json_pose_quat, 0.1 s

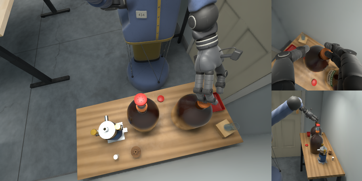R 722 183 302, 66 27 -70, 57 -79 23, 49, tips 0 -35 177, 15 34 178, -15 38 176. Base. Camera 873 -78 753, -39 -6 -92, 5 99 -9
{"arm": {"position": [0.722, 0.183, 0.302], "rotation": [0.010, -0.863, -0.324, -0.388], "gripper": 0.049, "thumb": [0.000, -0.035, 0.177], "index": [0.015, 0.034, 0.178], "middle": [-0.015, 0.038, 0.176]}, "base": [0.000, 0.000, 0.000]}

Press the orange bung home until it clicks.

{"arm": {"position": [0.723, 0.180, 0.283], "rotation": [0.031, -0.872, -0.313, -0.375], "gripper": 0.047, "thumb": [0.000, -0.037, 0.177], "index": [0.015, 0.036, 0.178], "middle": [-0.015, 0.032, 0.179]}}
